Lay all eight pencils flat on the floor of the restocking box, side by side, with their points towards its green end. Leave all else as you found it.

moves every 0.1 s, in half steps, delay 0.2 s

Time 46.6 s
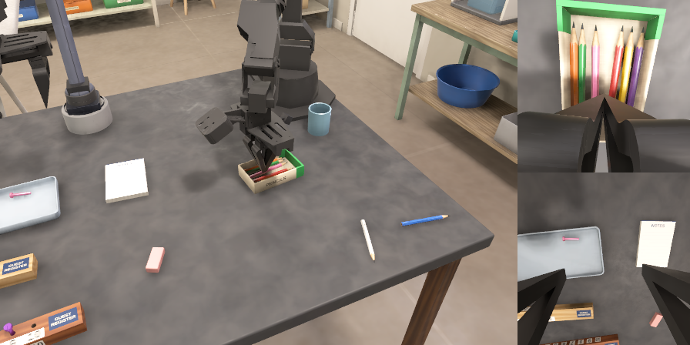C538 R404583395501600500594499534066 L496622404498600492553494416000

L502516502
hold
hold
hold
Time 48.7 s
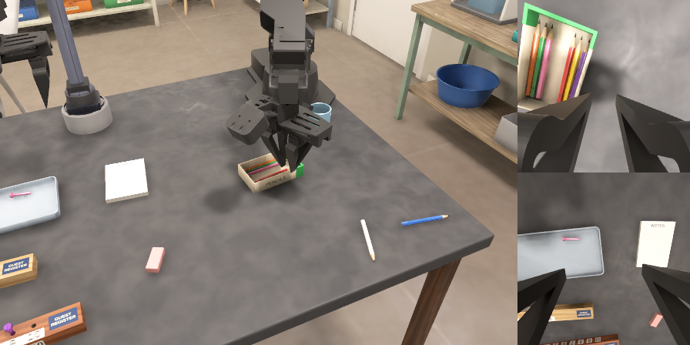C538 R404583395501600499594499534066 L510612392500600491578494438021

L624496393497416504500
L609504406497432504500
L580514427498454502500
L555520450496474501500
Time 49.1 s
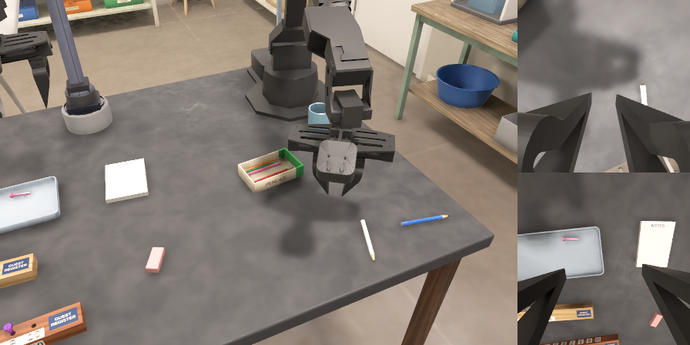C538 R404583395501600499594499534066 L531613374502600492600497491021

L531516470
L516506481
hold
hold
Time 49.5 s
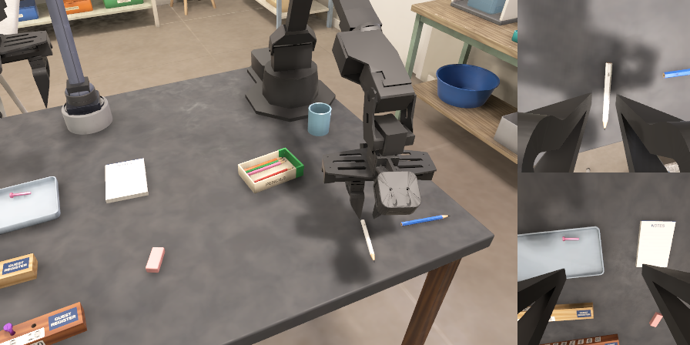C538 R404583395501600499594499534066 L539617367502600493600498505021

hold
hold
L503508495496498499500
L504526499498498500500
L504540501
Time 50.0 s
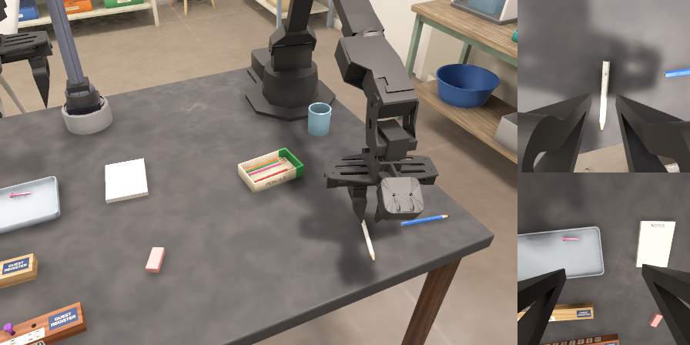C538 R404583395501600499594499534066 L539618367502600493600498506021

L504542503
L504530501
L502518498
L502508498
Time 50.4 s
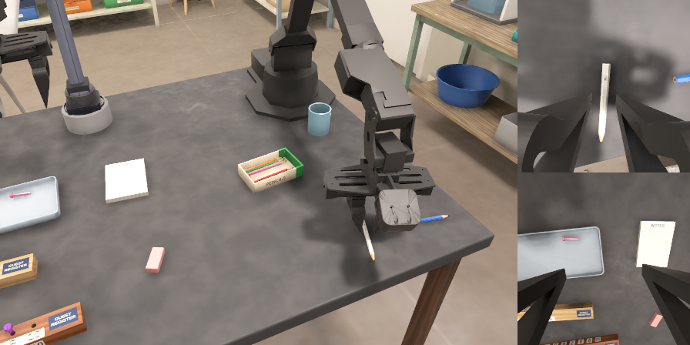C538 R404583395501600499594499534066 L540624367502600493600498506021

hold
hold
L502498500500498500479
hold
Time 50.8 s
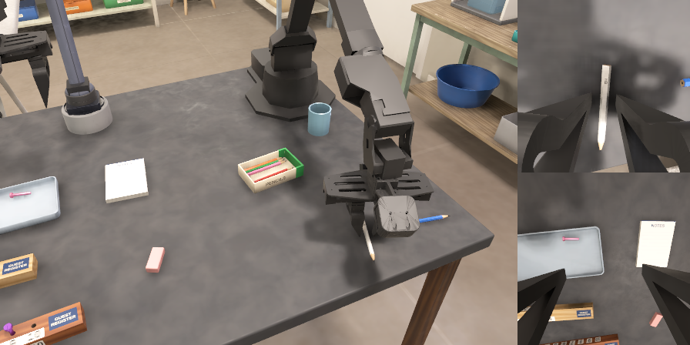C538 R404583395501600499594499534066 L540626367502600493600498506021

hold
hold
L502496498498500500500
hold
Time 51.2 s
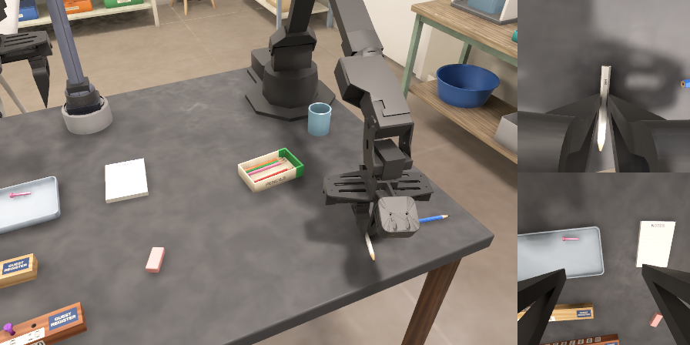C538 R404583395501600499594499534066 L540626367502600493600498507005

hold
L497448493494490499500
L491404494488478500500
L469382514487448503500
L448374532485422505500
L427402556488400508500
L416434569490388510500
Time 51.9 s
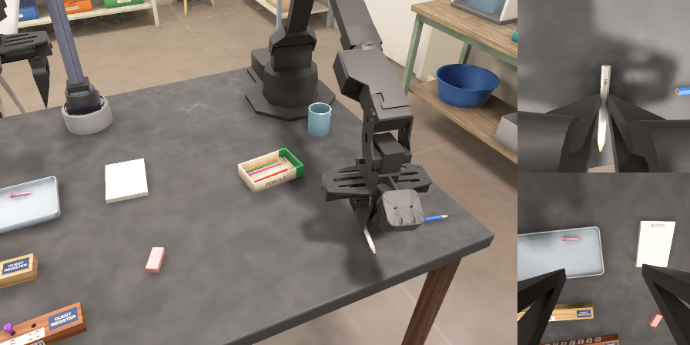C538 R404583395501600499594499534066 L538621368502600493598499518005

L416458572491382512500
L416468570491380512500
L418474571491380512500
L414478572491378512500
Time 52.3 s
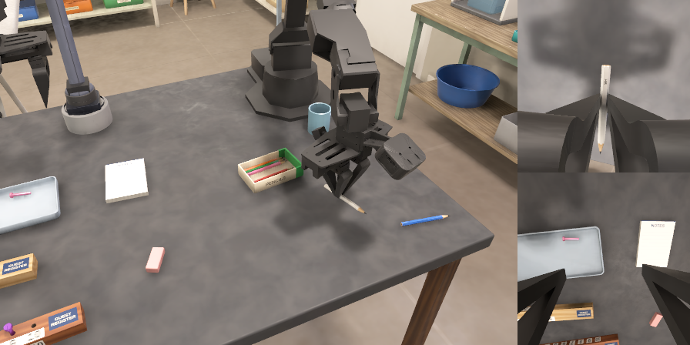C538 R404583395501600499594499534066 L527612378502600493570504572005

L410480578491380512500
L406482581491384512500
L406486581493396513500
L409492575494412511500
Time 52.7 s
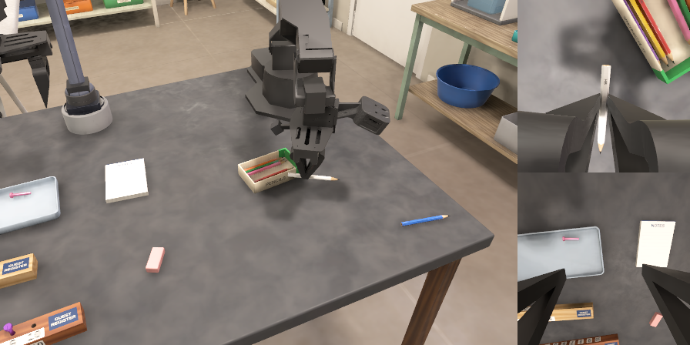C538 R404583395501600499594499534066 L514612390501600494506506600005

L429502559494440509500
L451510539494464507500
L475514521495484503500
L490514510498494502500
